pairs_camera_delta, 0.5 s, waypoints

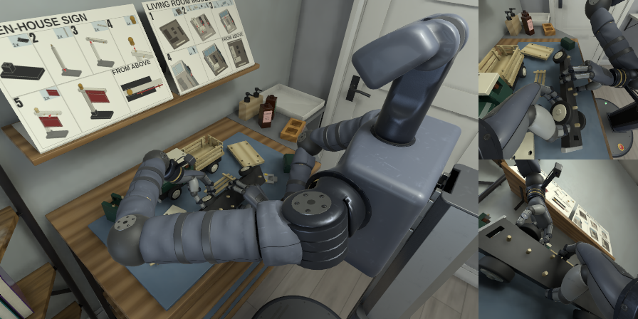R -20 132 1011, -67 4 74, -37 -89 -28, 65, tips 15 6 124, 23 87 125, 5 87 125, -10 43 55, -22 42 51. L -108 132 941, 40 88 27, -37 42 -83, 47, tips 16 -15 125, 24 -78 125, 6 -77 125, -10 -43 56, -22 -42 51. Base. Camera 820, 5 -77 -63

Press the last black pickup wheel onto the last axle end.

R: position x=-1 y=+0 z=+1 rotation rx=-0.4 ry=+0.1 rz=+0.0 grip=-15 thumb thumb_x=+4 thumb_y=+51 thumb_z=-14 index index_x=-2 index_y=-27 index_z=-4 middle middle_x=+0 middle_y=-24 middle_z=-6 ring ring_x=+0 ring_y=-1 ring_z=+1 little little_x=+1 little_y=+0 little_z=+0 | L: position x=-2 y=-3 z=+0 rotation rx=+0.2 ry=-0.1 rz=-0.1 grip=-15 thumb thumb_x=+5 thumb_y=-48 thumb_z=-18 index index_x=-3 index_y=+25 index_z=-6 middle middle_x=-1 middle_y=+23 middle_z=-8 ring ring_x=+0 ring_y=+1 ring_z=+0 little little_x=+1 little_y=+0 little_z=+0 | base forward=+0 left=+0 turn_left=+0.0
